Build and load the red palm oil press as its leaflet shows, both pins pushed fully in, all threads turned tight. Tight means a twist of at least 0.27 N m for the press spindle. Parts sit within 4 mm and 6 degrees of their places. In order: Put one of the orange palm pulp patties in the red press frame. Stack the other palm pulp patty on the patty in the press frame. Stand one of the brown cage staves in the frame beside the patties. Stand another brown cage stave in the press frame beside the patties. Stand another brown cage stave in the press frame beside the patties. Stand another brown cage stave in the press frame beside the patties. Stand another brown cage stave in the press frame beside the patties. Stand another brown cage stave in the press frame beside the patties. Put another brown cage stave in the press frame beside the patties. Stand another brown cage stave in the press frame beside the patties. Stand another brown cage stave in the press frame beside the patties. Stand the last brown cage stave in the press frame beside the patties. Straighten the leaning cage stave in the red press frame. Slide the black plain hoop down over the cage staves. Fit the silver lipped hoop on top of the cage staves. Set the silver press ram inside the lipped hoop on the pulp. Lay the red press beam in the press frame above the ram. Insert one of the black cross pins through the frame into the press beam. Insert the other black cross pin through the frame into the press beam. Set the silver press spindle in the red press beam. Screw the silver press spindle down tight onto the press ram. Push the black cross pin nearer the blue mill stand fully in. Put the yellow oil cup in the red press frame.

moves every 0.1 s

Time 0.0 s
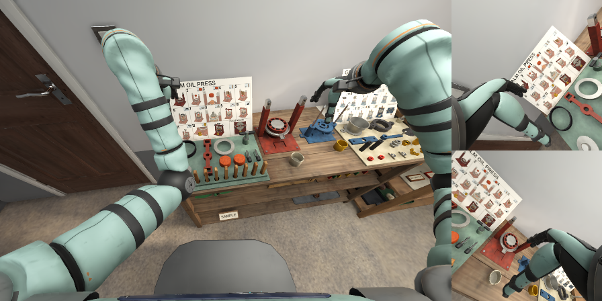C552 R569567343500600500498500600080t513490603i518589604m503590605e617565282 L456572353500600500502500400081t513510603i518411604m503410605e469587292 E499547

R499498499 L499499499
Le494502502
Le487504503
Le484505503
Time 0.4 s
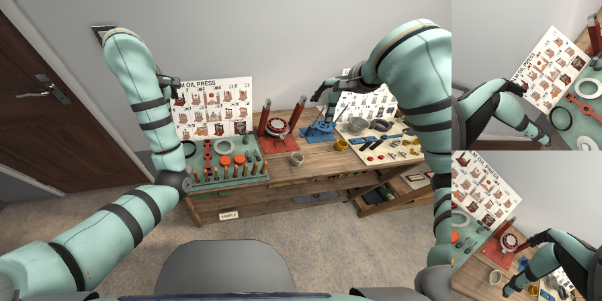C552 R569567343500600500498500600080t513490603i518589604m503590605e617565282 L456572354500600500503500400081t513510603i518411604m503410605e466588292 E499547

Le484504503
hold
L499498498
hold
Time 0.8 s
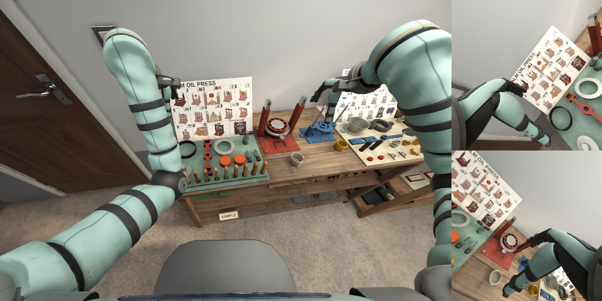C552 R569567343500600500498500600080t513490603i518589604m503590605e618565282 L456572353500600500502500400081t513510603i518411604m503410605e463589293 E499547

hold
hold
B500499500
B502493501
B504485503
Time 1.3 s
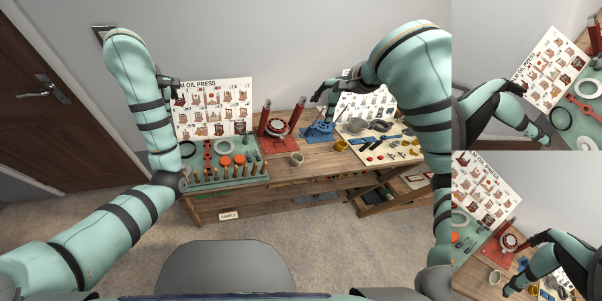C552 R569567344500600500498500600080t513490603i518589604m503590605e619565282 L457572354500600500502500400081t513510603i518411604m503410605e465589293 E499547

B507476505
B509468507
B511460508
B513454509
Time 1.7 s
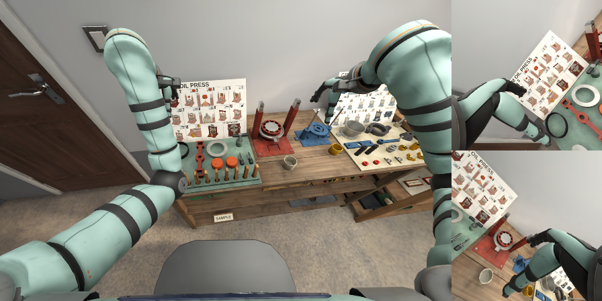C552 R569567344500600500498500600080t513490603i518589604m503590605e618565282 L457572354500600500502500400081t513510603i518411604m503410605e464589293 E499547

B515448510
B517443511
B518439512
B518437513
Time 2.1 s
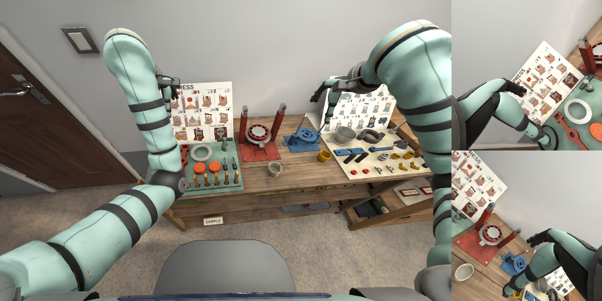C552 R569567344500600500498500600080t513490603i518589604m503590605e618565282 L456572354500600500502500400081t513510603i518411604m503410605e464589293 E499547

B518435513
B518435513
B518436512
B518439512
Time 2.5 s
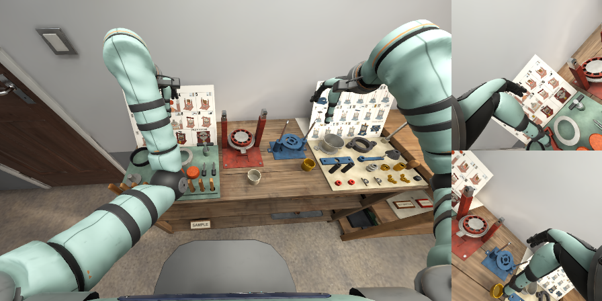C552 R569567343500600500498500600080t513490603i518589604m503590605e617565282 L456572353500600500502500400081t513510603i518411604m503410605e463589293 E499547

B517443512
B515448510
B513453509
B511459508
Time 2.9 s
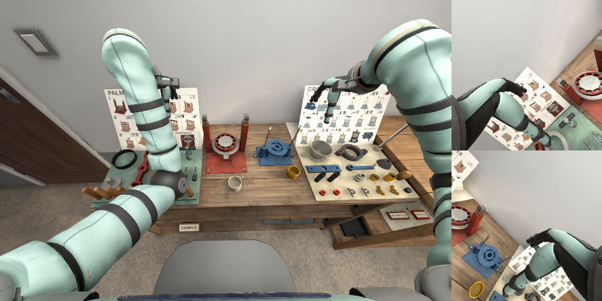C552 R569567343500600500498500600080t513490603i518589604m503590605e617565282 L456572353500600500502500400081t513510603i518411604m503410605e462589292 E499547

B509467507
B507476505
B505484503
hold
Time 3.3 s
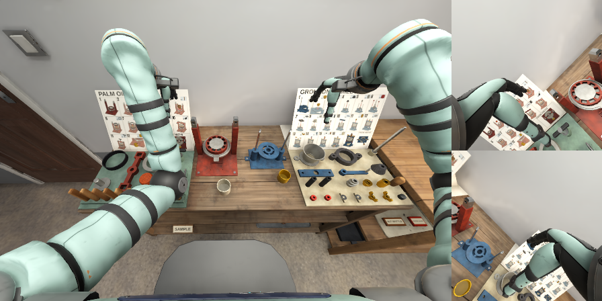C552 R568567343500600500498500600080t513490603i518589604m503590605e616565282 L455572353500600500502500400081t513510603i518411604m503410605e462589292 E499547

hold
hold
hold
hold
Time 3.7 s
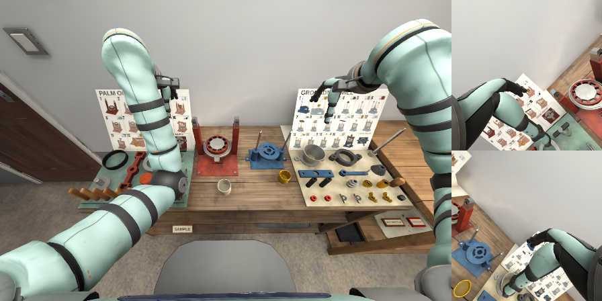C552 R569567343500600500498500600080t513490603i518589604m503590605e618565282 L456572353500600500502500400081t513510603i518411604m503410605e464589293 E499547

hold
hold
hold
hold
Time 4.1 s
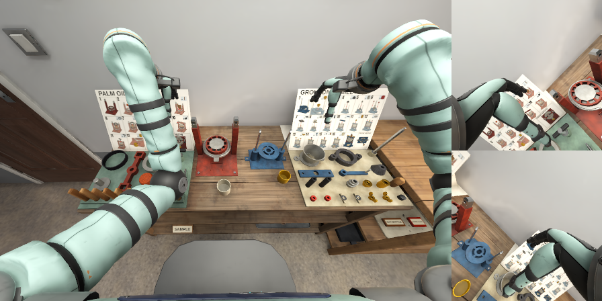C552 R569567343500600500498500600080t513490603i518589604m503590605e617565282 L456572353500600500502500400081t513510603i518411604m503410605e463589292 E499547

R498500498e504494498 L498500498
R499507499e516478490 L499507499e496510502
R500516500e520471487 L500516500e500518504
R500521501e516479489 L499523500499500500500e508522504
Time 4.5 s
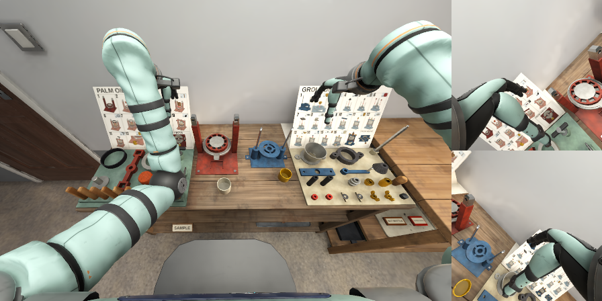C552 R569568342501600500498500600080t513490603i518589604m503590605e623554277 L456572352500600500502500400081t513510603i518411604m503410605e463590292 E499547

R499523500499500501500e510489492 L499524500e513523503
R499520499e507495494 L499521500e513521503
R499513497e505498496 L499519500e511519504
R499504496501500500500e503497496 L499512499e507513505
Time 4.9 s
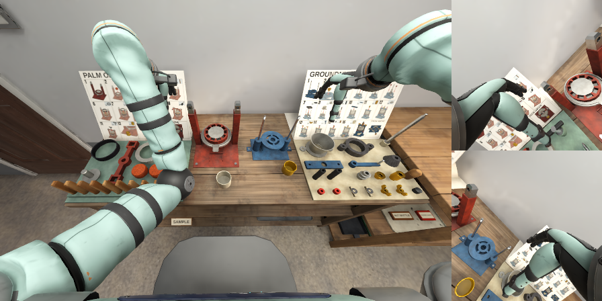C555 R569567337500600499498501600080t513490603i518589604m503590605e627539268 L456572347500600499502499400081t513510603i518411604m503410605e469588287 E499547

R499498497e501495497 Le502504503
R499496498 L499497498500500500500
L499498498
hold
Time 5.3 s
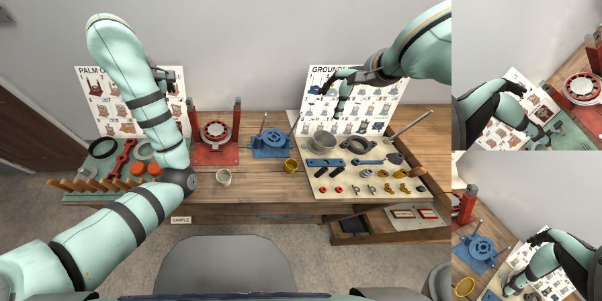C555 R569564335500600499498501600080t513490603i518589604m503590605e627535267 L456571346500600499502499400081t513510603i518411604m503410605e471587287 E499547

hold
E508500
E530499
E556497
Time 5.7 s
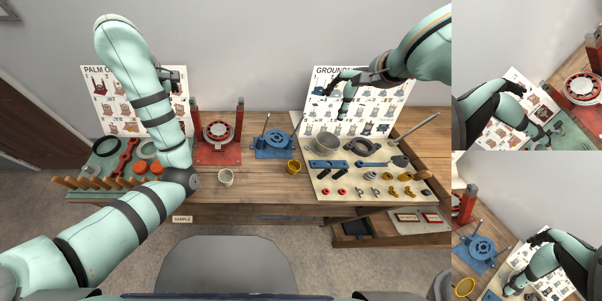C555 R573565333500600499502501600080t513490603i518589604m503590605e628536261 L461571348500600499498499400081t513510603i518411604m503410605e473587288 E502547

E570496
E562497
hold
hold
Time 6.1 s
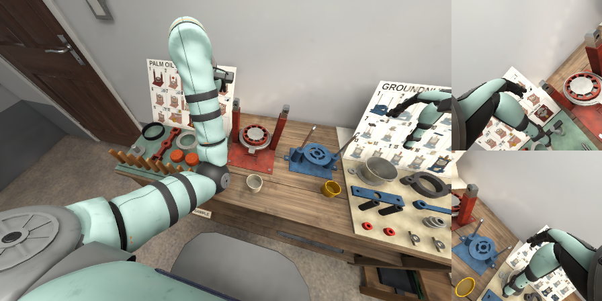C554 R597565310500600499527501596080t513490603i518589604m503590605e632536227 L493572354499600499473499404081t513510603i518411604m503410605e488588293 E517546

hold
hold
hold
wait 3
L495499502501500499500
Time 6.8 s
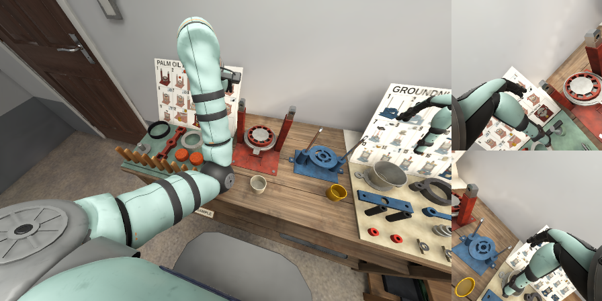C554 R599565308500600499529501596080t513490603i518589604m503590605e632536225 L495572354499600499471499404081t513510603i518411604m503410605e490588293 E518546

L489498507503499498500e483507510
L482498512506499497500e471512515
L475498515508499495500e460515517
L469497515509500495500e448517518
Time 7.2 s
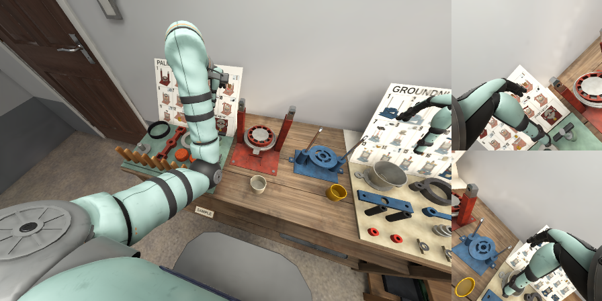C554 R599565309500600499529501596080t513490603i518589604m503590605e632536225 L488572360504600507472508404081t513510603i518411604m503410605e478592299 E518546

L466496512511503496500e437517517
L466497507511505498500e427516513
L468499500509508499500e419511507
L472503492506511501500e415504500
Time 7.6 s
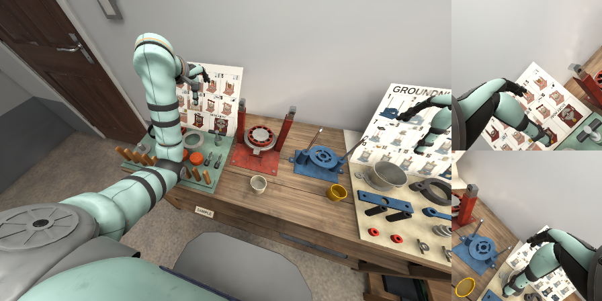C554 R599565308500600499529501596080t513490603i518589604m503590605e632536224 L474571363507597522465523409081t513510603i518411604m503410605e448598304 E518546

L476508484503513503500e415497494
L481513476499514504500e420489488
L486517471494514504500e427481484
L488519467491514504500e437476482
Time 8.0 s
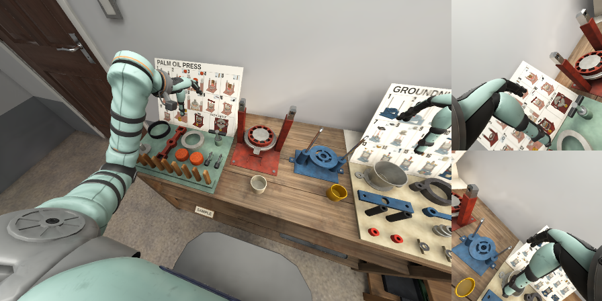C554 R599565308500600499529501596080t513490603i518589604m503590605e633536225 L467577354505598520446520418081t513510603i518411604m503410605e412594299 E518546

L490520467489512504500e448474483
L492518470488509504500e460474486
L493514474489506503500e471478489
L495509481492504502500e481484492
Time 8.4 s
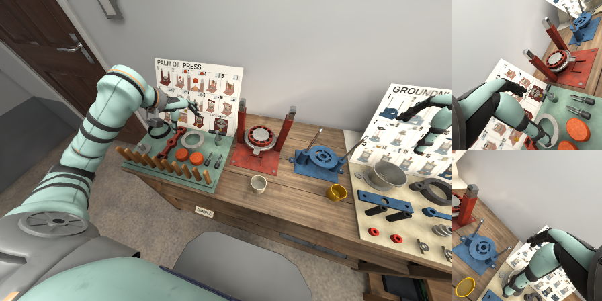C554 R599565309500600499529501596080t513490603i518589604m503590605e633536225 L463586340501600504435503424081t513510603i518411604m503410605e393583292 E518546

L497504490e491491496
L499500496498501500500e498497499
hold
hold
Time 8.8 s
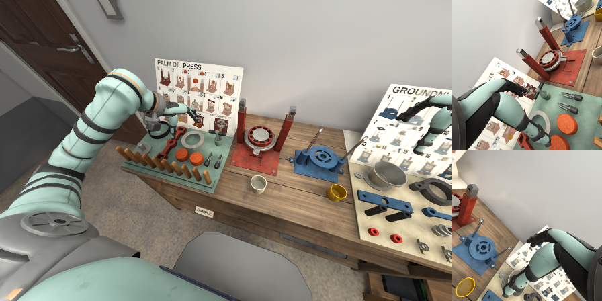C554 R599565309500600499529501596080t513490603i518589604m503590605e632536225 L462587338500600500433500426081t513510603i518411604m503410605e391581290 E518546

hold
hold
R500498499501500500500
L499498499
L499497498
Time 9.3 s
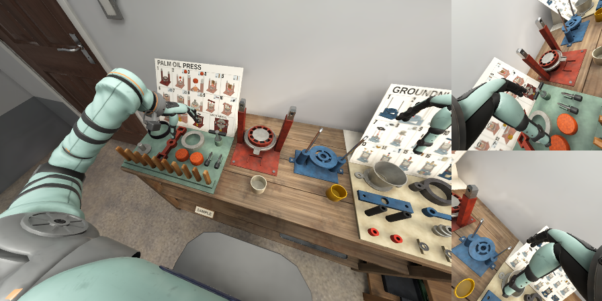C554 R599565309500600500529500596080t513490603i518589604m503590605e633536225 L462587338500600500433500426081t513510603i518411604m503410605e391581290 E518546

hold
hold
R498500498500493500500 L500513499500495500500t500499500i500501500m500501500
R496501497499485500500 L500529499500490500500t500495501i500505501m500505500
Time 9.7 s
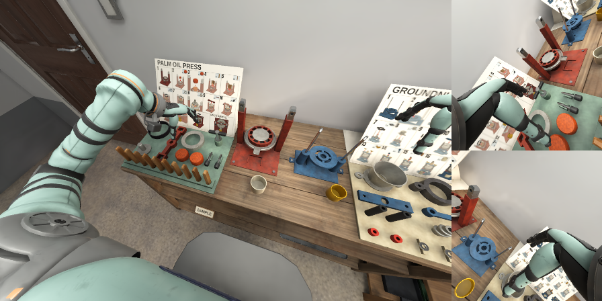C554 R599565309500600500525500597080t513490603i518589604m503590605e633536224 L462589337500600500435500424081t513510603i518411604m503411605e391582289 E518546

R494501497499480500500 L500540499500486500500t500496501i500505501e509532482
R493500498500476500500 L500548499501484500500t500494501i500506501m500505500e513538477
R493500498501474500500 L500551499501483500500i500503501m500501500e514537473
R493501497500474500500 L500549499500483500500t500487501i500507501m500503500e516533473
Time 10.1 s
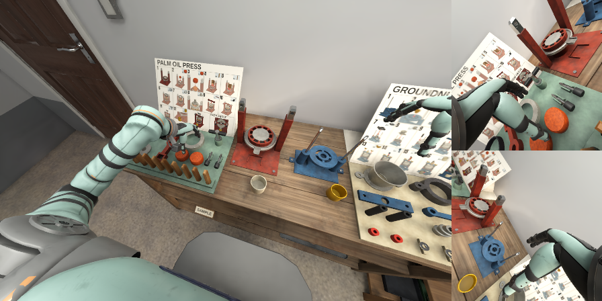C554 R596566308500600500490500599080t513490603i518589604m503590605e633539221 L462610338500600500455500411075t513504605i518418606m503416605e395597279 E518546

R492501497500474501500 L500541498500486500500t500498500i500501500m500501500e514526477
R492501498500474501500 L500531498501489501500t500491501i500506500m500504500
R492501498500474500500 L500517499501494501500t500505499i500497499m500501500
R492501498500474500500 Lm500501500
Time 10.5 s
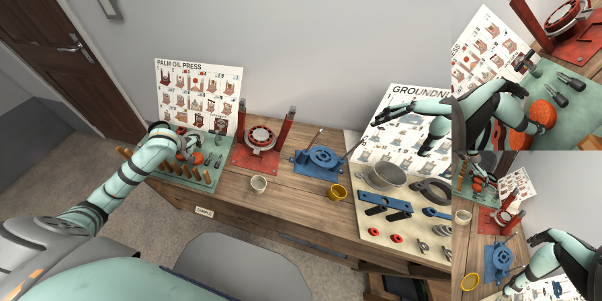C554 R593567307500600500451500587080t513490603i518589604m503590605e633543224 L462624337500600500470500405064t513497605i518422606m504419605e400605272 E518546

R494501498500479500500
R495500498500485500500
R497499498500492500500
hold
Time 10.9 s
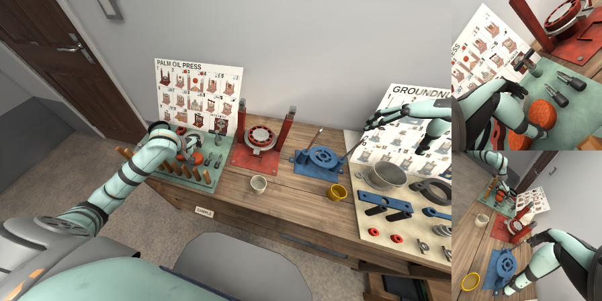C554 R591568307500600500432500573080t513490603i518589604m503590605e633547227 L462624337500600500470500405072t513503604i518418605m504419605e400605272 E518546

hold
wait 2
R499498499
R499497498
hold
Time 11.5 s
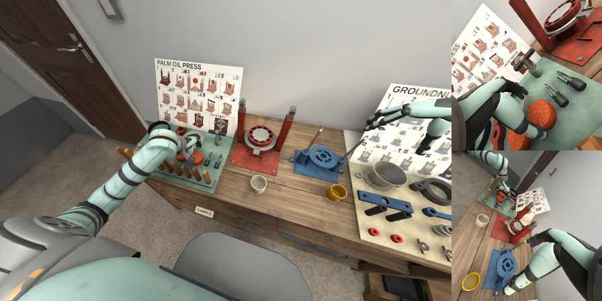C554 R591567306500600499432500573080t513490603i518589604m503590605e633546227 L462624337500600500470500405072t513503604i518418605m504419605e400605272 E518546

hold
hold
L499508499t500496500i500502500m500501500
L499517499t500491501i500505501m500503500
L499519499500499499500t500499500i500502500m500502500
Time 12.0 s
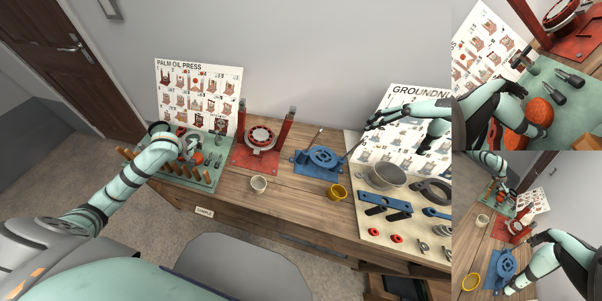C554 R591567306500600499432500573080t513490603i518589604m503590605e633546227 L462628337500600500470500405067t513500604i518420605m504419605e400606270 E518546

L500517499
L500510499
L499502499
hold
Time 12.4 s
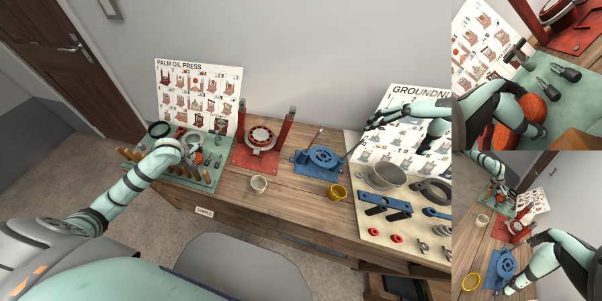C554 R591567306500600499432500573080t513490603i518589604m503590605e633546227 L462633337500600500471500404067t513501604i518421605m504421605e401607267 E518546

Lt500496500i500503500m500503500
Lt500494500i500505500m500505500
Lt500494500i500505500m500505500
Lt500495500i500505500m500505500
